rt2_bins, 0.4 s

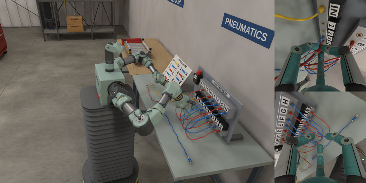R 451 -432 327, 61 0 -79, -79 0 -61, 32, tips 0 -24 146, 21 12 147, -20 12 147. L 639 -4 155, 67 -58 -46, 70 30 65, 9, tips 0 9 142, 14 -5 144, -12 -5 144. Base. Camera -202 -1344 1112, 27 81 -52, 96 -29 4

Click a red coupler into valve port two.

0 128 128 128 128 128 128 199 128 128 128 128 128 128 128 128 128 164 101 96 106 136 153 255 128 128 128 128 127 128 128 128 128 128 128 128
